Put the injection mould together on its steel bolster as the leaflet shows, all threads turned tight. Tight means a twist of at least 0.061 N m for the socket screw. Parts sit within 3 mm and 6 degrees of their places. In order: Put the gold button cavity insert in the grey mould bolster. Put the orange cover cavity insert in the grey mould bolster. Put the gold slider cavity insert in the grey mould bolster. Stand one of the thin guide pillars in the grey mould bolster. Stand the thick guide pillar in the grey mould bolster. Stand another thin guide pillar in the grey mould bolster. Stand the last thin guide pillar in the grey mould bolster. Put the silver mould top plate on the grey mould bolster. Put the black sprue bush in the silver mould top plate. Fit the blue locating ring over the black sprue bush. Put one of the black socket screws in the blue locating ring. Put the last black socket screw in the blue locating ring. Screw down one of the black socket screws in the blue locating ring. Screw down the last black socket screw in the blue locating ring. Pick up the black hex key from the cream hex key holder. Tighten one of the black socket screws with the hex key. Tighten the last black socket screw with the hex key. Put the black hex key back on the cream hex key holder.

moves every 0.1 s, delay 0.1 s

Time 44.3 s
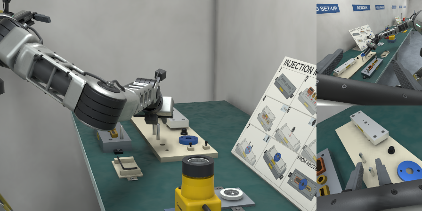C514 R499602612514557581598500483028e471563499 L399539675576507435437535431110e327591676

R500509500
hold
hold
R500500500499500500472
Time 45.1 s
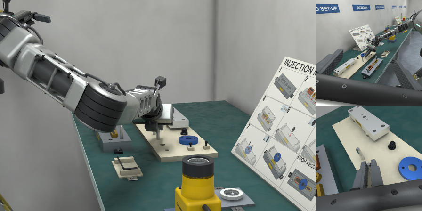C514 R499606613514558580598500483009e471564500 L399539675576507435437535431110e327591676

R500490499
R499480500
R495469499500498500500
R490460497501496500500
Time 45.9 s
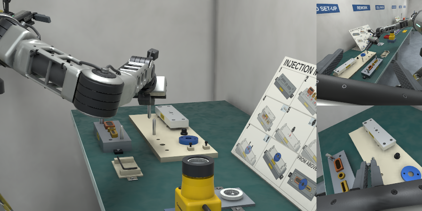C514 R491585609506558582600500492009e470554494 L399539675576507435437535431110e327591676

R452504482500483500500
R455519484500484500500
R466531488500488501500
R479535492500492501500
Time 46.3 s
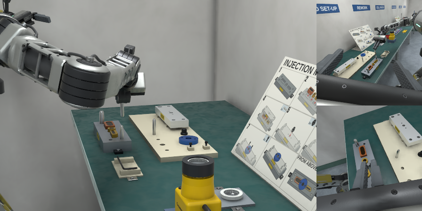C514 R471585602487558581599499517009e464549487 L398539675576507435437535431110e327591676

R489530495500496500500
R495522498500498500500
R499512499
hold
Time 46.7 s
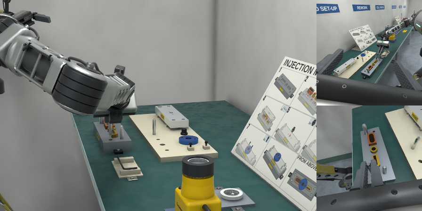C514 R465598599480557579597500524009e463552486 L399539675576507435437535431110e327591676

hold
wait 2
R500500501
R500502501
R500504500
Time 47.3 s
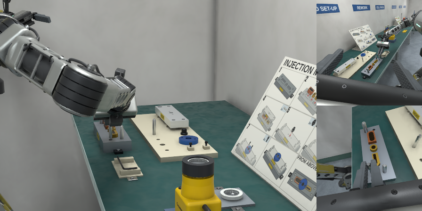C514 R465599599480557579597500525009e463552486 L399539675576507435437535431110e327591676

R500506500
R500506500
R500506500
R499506500
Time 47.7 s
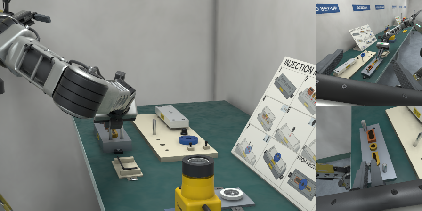C514 R465601599480557579597500525009e463553487 L399539675576507435437535431110e327591676

R499506500
R500505500
R500505500
R500505500
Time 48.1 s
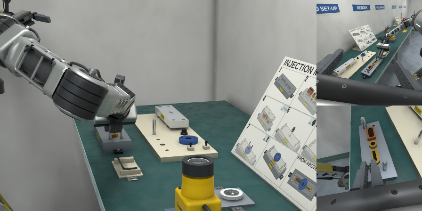C514 R465603599480557579597500525009e463554487 L399539675576507435437535431110e327591676

R500504500
hold
hold
R500501500500500500510
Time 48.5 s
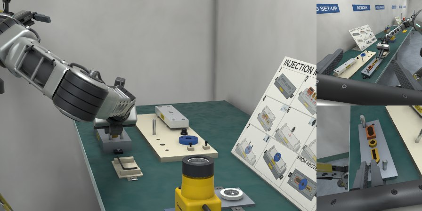C514 R465605599480557579597500525009e463555487 L399539675576507435437535431110e327591676

hold
hold
hold
R500496500
R500487500
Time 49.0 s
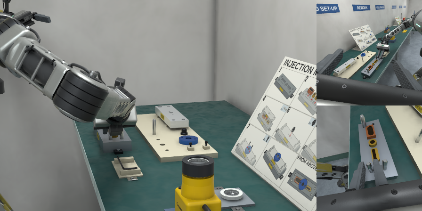C514 R465605599480557579597500524019e463555487 L399539675576507435437535431110e327591676

R504481503500501500500
R512480509500502500500
R521484518500504500500
R531490526500506500500e517512521
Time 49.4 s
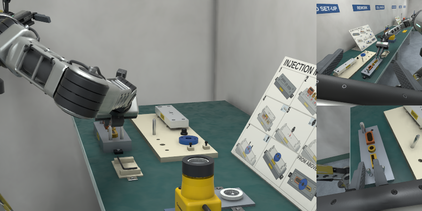C514 R467598601481557580597500523019e464553488 L398539675576507435437535431110e327591676

R538495531500508500509e520515528
R541499532500508500500e519517531
R539502531500508500500e517516531
R536504528500507500500e514513529
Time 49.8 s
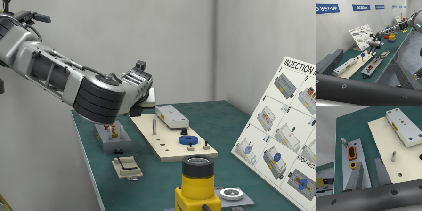C514 R482596613489557581599500513028e472560499 L399539675576507435437535431110e327591676

R529507523500506499500e510510524
R520508515500505499500
R511507508
R505504503
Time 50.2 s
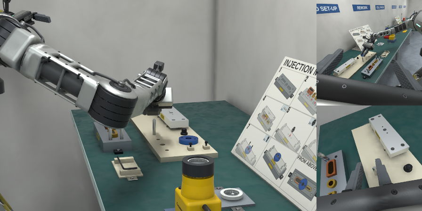C514 R494598624496557582600500504028e476564509 L399539675576507435437535431110e327591676

hold
hold
R499507500
R500515500
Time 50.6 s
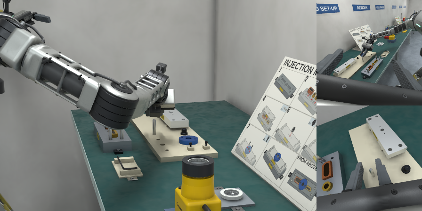C514 R496599624497557582600500504028e477565510 L399539675576507435437535431110e327591676

R500518500
R500515500
R499509500
R500503500
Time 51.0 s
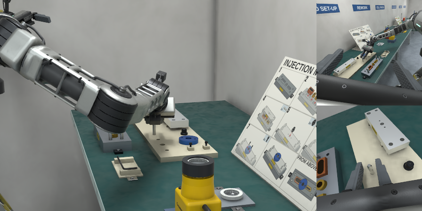C514 R496606624497558582600500504028e476568511 L399539675576507435437535431110e327591676

hold
R500500500500500500472
hold
hold
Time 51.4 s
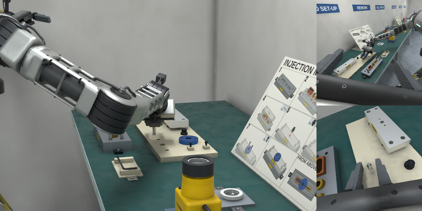C514 R496606624497558582600500504017e475568511 L399539675576507435437535431110e327591676

hold
R500498500
R498490501
R494481504500498500500
R479478513500492500500
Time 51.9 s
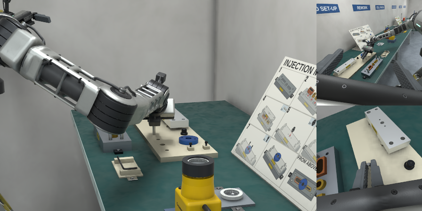C514 R495605625497558582600500504009e476567511 L399539675576507435437535431110e327591676

R464480521500487500500
R454486527500484500500
R450492529500482501500
R451497528500482501500
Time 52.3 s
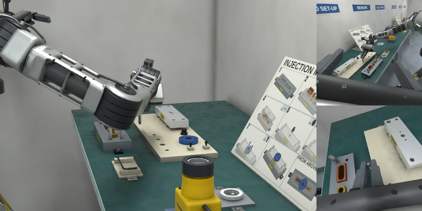C514 R482597632484558580598500520009e479567517 L399539675576507435437535431110e327591676

R457501524500485500500
R469505517501489500500
R481509510500493500500
R492507504500497500500
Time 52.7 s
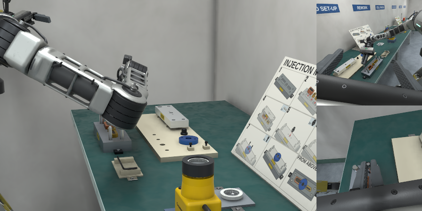C514 R464597643466557575591500542009e480571530 L399539675576507435437535431110e327591676

hold
R500500500
hold
hold
R500500500
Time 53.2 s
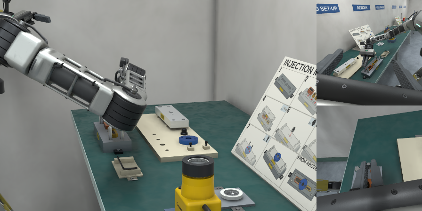C514 R462599644464557574590500544009e480572531 L399539675576507435437535431110e327591676

R500501500
R501503500
R500505500
R500506500
R500506500
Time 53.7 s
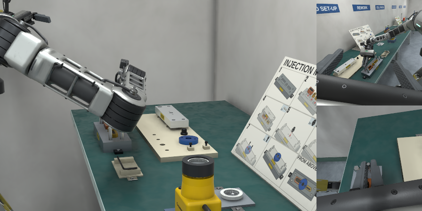C514 R462600644464557574590500544009e479573531 L399539675576507435437535431110e327591676

R500506500
R500506500
R500506500
R500506500
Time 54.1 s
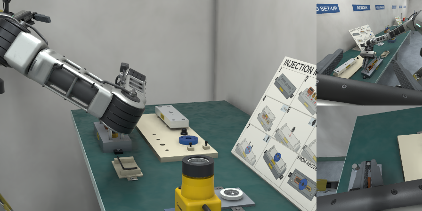C514 R462603644464557574590500544009e479574531 L399539675576507435437535431110e327591676

R500506500
R500505500
hold
hold
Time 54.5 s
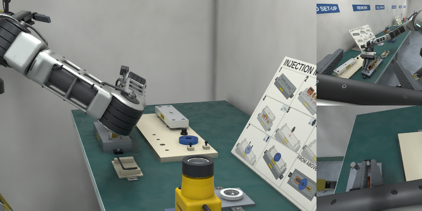C514 R462605644464557574590500544009e478575531 L399539675576507435437535431110e327591676

R500501500500500500510
hold
hold
hold
R500496500
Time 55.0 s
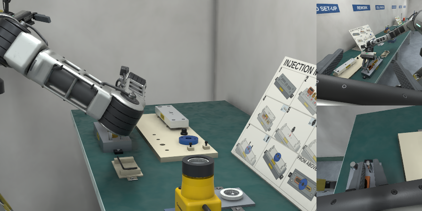C514 R462605644464557574590500544019e478575531 L399539675576507435437535431110e327591676

R500486500
R506479502499501500500
R521480508497503499500
R537487515494504498500
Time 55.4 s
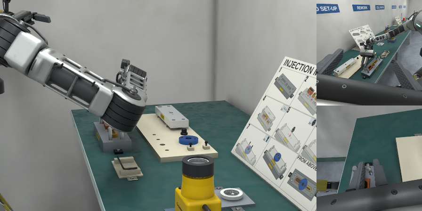C514 R464599644465558573590500543019e479573532 L398539675576507435437535431110e327591676

R549494519493506497500
R555501520492507496540
R557505521491507496540
R556508521491507497540
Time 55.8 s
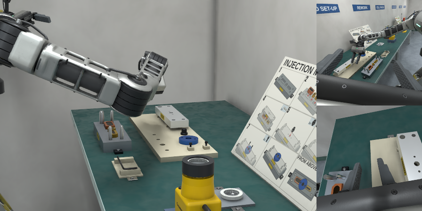C514 R485597653474567569594500535051e483567542 L399539675576507435437535431110e327591676

R552511519492507497521
R545513516494507497500
R532514511495505498500
R519513506497503499500
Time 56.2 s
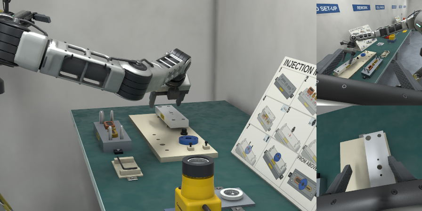C514 R506602661483575564597500526080e483561559 L399539675576507435437535431110e327591676

hold
R502502501
hold
hold
R501507500
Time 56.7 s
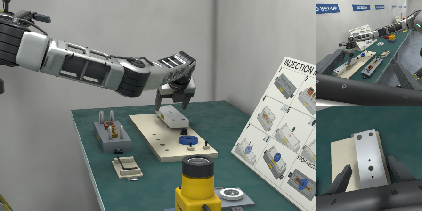C514 R509604662484576562597500524080e482560565 L399539675576507435437535431110e327591676

R501513500
R500515501
R499513501
R500508500
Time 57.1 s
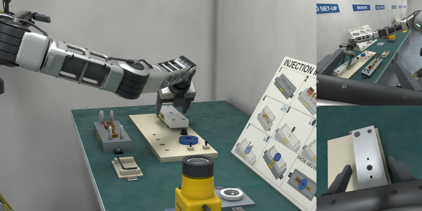C514 R509609662484576562597500524080e481562566 L399539675576507435437535431110e327591676

hold
hold
R500500500500500500460
R500500500500500500460
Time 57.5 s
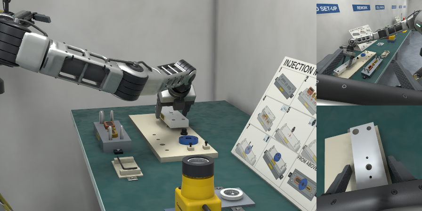C514 R509611662484576563597500524080e480563566 L399539675576507435437535431110e327591676

R500500500500500500460
R500500500500500500490
R499498500500500500490
R497490498500500500490
R493480494
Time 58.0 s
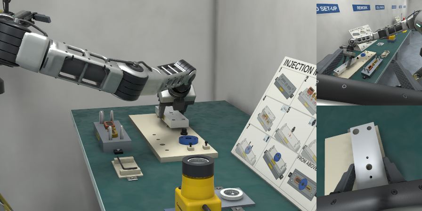C514 R509611662484576562597500524058e480563566 L399539675576507435437535431110e327591676

R484472486
R472470476
R464474468500500500500
R460480465
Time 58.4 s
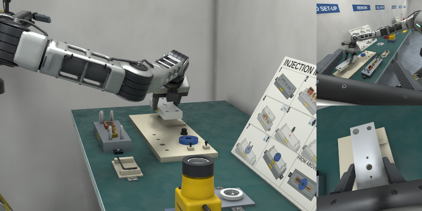C514 R502601656485577562597500524058e484561554 L399539675576507435437535431110e327591676

R458486464
R457488464e500495458
R457492463e498494460
R457495464
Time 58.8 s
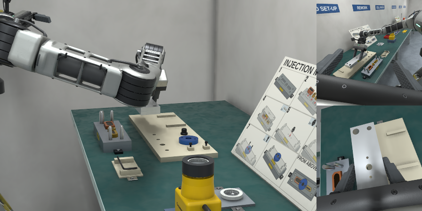C514 R484595640485577562597500524058e486559535 L399540675575507435437535431110e327591676

R459499466
R463502469
R474507478
R485510487
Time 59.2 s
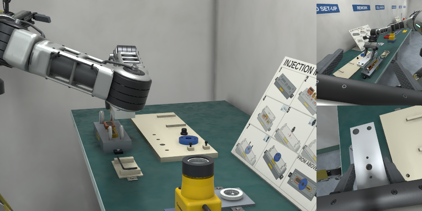C514 R467595625485577562597500524058e483559520 L399539675576507435437535431110e327591676

R494507495
hold
hold
hold
R500499500
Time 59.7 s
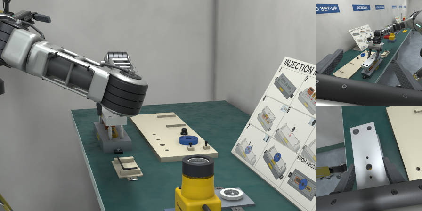C514 R463598622484577562597500524058e481560516 L399539675576507435437535431110e327591676

R499500500501500500500
R499502500
R500504499
R501504499
R500504500
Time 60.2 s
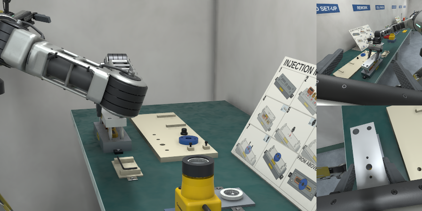C514 R463599622484576563597500524058e481561516 L399539675576507435437535431110e327591676

R500505500
R500505500
R500504499
R499504499
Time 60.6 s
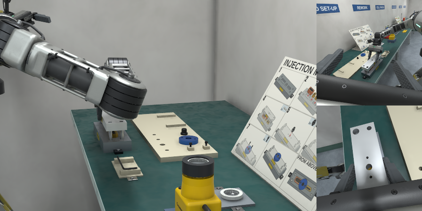C514 R463602622484576563597500524058e481562516 L399539675576507435437535431110e327591676

R500504500
R500504500
R500504500
R500505499
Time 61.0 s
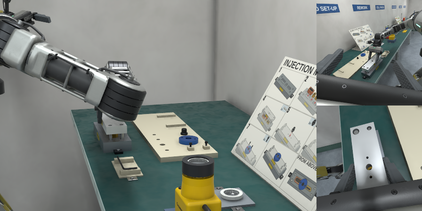C514 R463604622484576563597500524058e480563516 L399539675576507435437535431110e327591676

R500505499
R500504500
R500504500
R500504500
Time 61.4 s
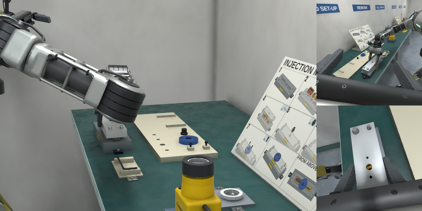C514 R463607622484576563597500524058e480564516 L399539675576507435437535431110e327591676

R500504500
R499504500
hold
R500500499
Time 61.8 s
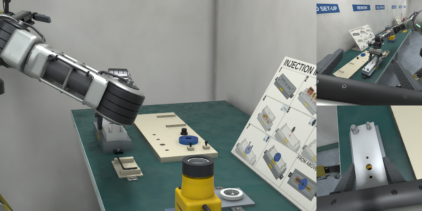C514 R463609622484576563597500524058e479565516 L399539675576507435437535431110e327591676

hold
hold
R500501500500500500510
R500501500500500500509
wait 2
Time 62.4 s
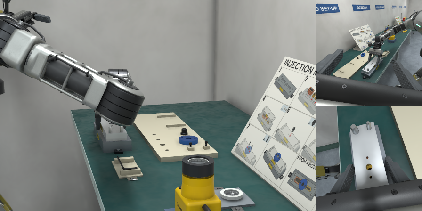C514 R463609622484576563597500524067e479565516 L399539675576507435437535431110e327591676

R500498500
R500489500
R505482500501501500500
R518481501502504500500
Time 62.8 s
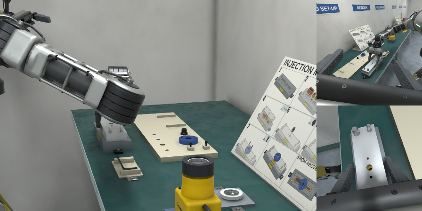C514 R463606622484576563597500524067e480564516 L399539675576507435437535431110e327591676

R532485502504507501500
R545491503506510501500
R552496503507511501471e499494493
R554500503507512501500
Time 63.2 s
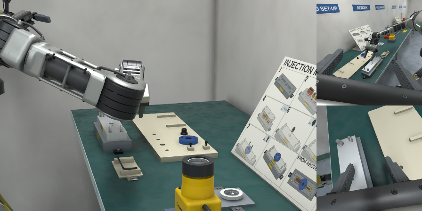C514 R479601623491572569599500512067e480562513 L399539675576507435437535431110e327591676

R555502502507512500500
R554505502508512499500
R552506502508512499500
R548509502506511499500
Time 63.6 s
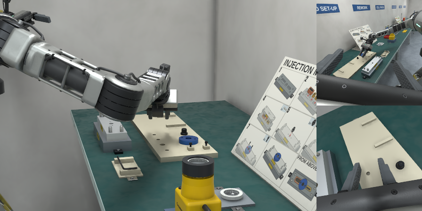C514 R502602624504563577600500495038e479562513 L399539675576507435437535431110e327591676

R540510502505509499500
R528511501504506499500
R516510501502504500500
R507506500501502500500
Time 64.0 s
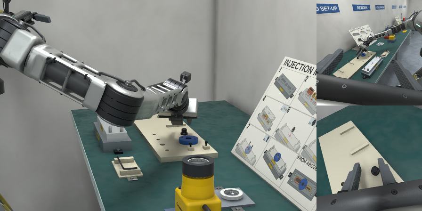C514 R517606625513558581599500484038e479565516 L399539675576507435437535431110e327591676

R502502500
R500500500
hold
R499501500
R500505500
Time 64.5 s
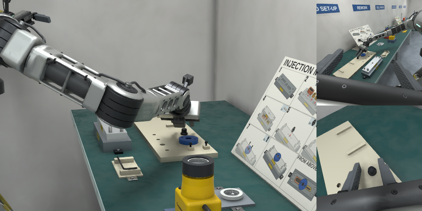C514 R518607625514557581598500483038e479566517 L399539675576507435437535431110e327591676

R501510500
R501511500
R500509500
hold
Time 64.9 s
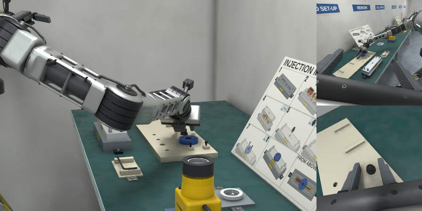C514 R519611625514557581598500483038e478568517 L399539675576507435437535431110e327591676

R500502500
R501500500500500500462
hold
hold
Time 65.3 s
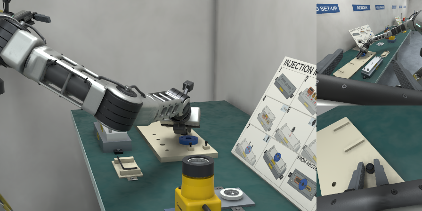C514 R519612625514557581598500483015e478568517 L399539675576507435437535431110e327591676

R500500500
hold
R499493499
R497484499
R487476499500497500500
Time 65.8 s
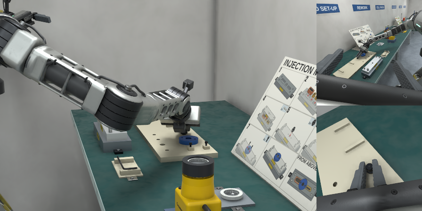C514 R518610625514557581598500483015e478568517 L399539675576507435437535431110e327591676

R474474499500494500500
R462475498500492500500
R452480498500489500500
R447486498500488500500
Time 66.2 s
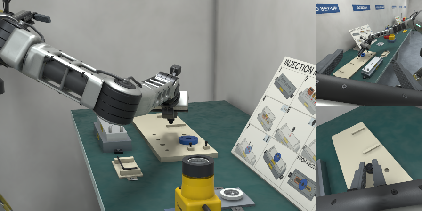C514 R506599624507557582600500492015e478563512 L399539675576507435437535431110e327591676

R446490498500488500500
R446493497500488500500e497495491
R446496497500488501500e498496493
R449499497500488501500
